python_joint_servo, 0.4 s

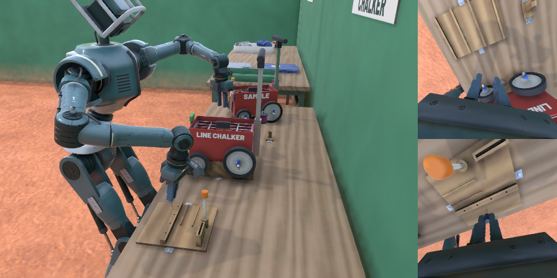R joints 70 62 -84 96 -93 89 40, 417 -342 859, -20 3 -98, -13 -99 0, 11. L joints 111 70 -116 111 -90 82 101, 420 352 960, 4 7 -100, 87 -50 1, 26. Torso joints 398. Base. Camera 786 -1250 1459, -24 89 -38, 97 26 0
right.servo_j([1.221, 1.088, -1.458, 1.669, -1.619, 1.545, 0.705])
right.gripper.move(0.011)
left.servo_j([1.932, 1.214, -2.019, 1.944, -1.574, 1.435, 1.755])
left.gripper.move(0.026)
torso.move(0.398)
base.move(0.000, 0.000, 0.000)

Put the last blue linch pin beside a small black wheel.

right.servo_j([1.218, 0.946, -1.435, 1.787, -1.591, 1.506, 1.306])
right.gripper.move(0.000)
left.servo_j([1.930, 1.215, -2.020, 1.944, -1.575, 1.432, 1.755])
